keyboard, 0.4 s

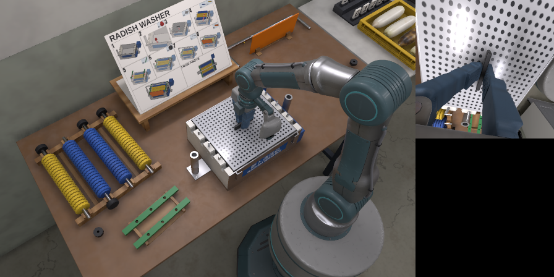R 129 1031 684, 0 100 -1, 58 -1 -81, 7. Base. Camera 1172, 0 86 52, 100 0 0

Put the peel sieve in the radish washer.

> f37 x7
